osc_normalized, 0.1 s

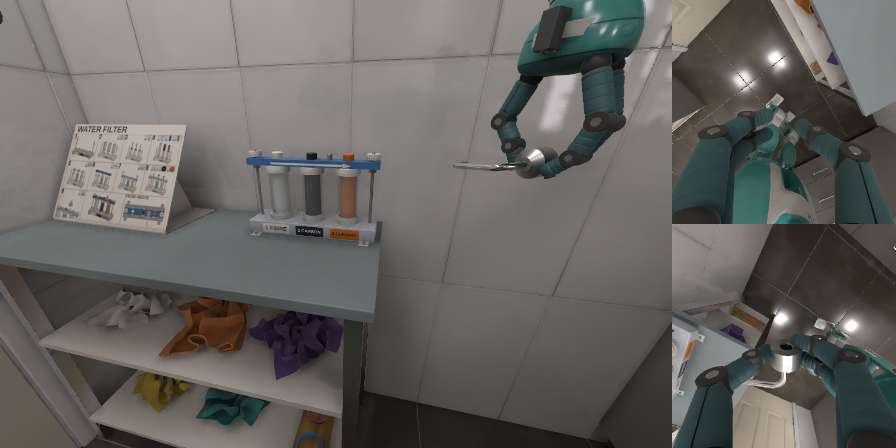R 473 -247 1034, 0 0 -100, -94 -34 0, 21, tips 0 -19 144, 12 15 145, -12 22 146. L 374 254 1102, -1 -1 -100, 61 -79 0, 23, tips 0 21 146, 12 -20 146, -12 -20 146. Base. Camera 201 -4 1075, 92 -4 -39, -5 -100 0

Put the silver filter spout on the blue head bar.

[0.000, 0.000, 0.000, 0.000, 0.000, 0.000, 0.90, 0.000, 0.000, 0.000, 0.000, 0.000, 0.000, 0.000, 0.000, 0.000, 0.000, 0.000, 0.000, 0.000, 0.000, 0.000, 0.63, 0.000, 0.000, 0.000, 0.000, 0.000, 0.000, 0.000, 0.000, 0.000, 0.149, 0.104, -0.058]
